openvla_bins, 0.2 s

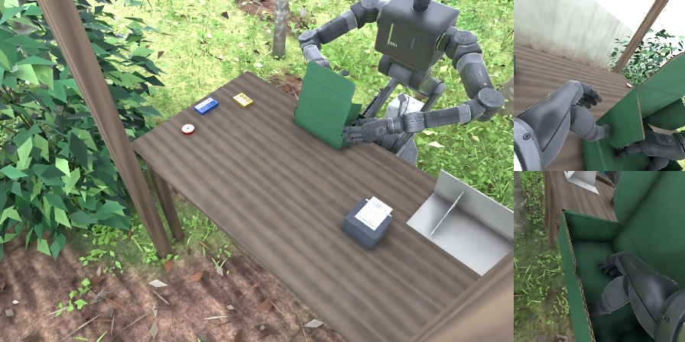R 316 -224 1580, 15 64 75, 8 75 -66, 83, tips 15 -4 124, 21 94 126, 4 95 125, -12 96 122, -28 97 106. L 355 -175 1373, -66 -20 72, 71 -50 50, 52, tips 13 -15 124, 21 -82 125, 4 -82 125, -12 -82 122, -27 -84 109. Base. Camera 1898, -1 -64 -77

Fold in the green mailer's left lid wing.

128 128 128 128 128 128 215 128 126 127 128 128 127 128 128 128 128 128 128 128 128 128 120 118 137 128 128 128 119 128 120 128 128 130 128 128 128 128 128 131 128 128 131 128 128 128 128
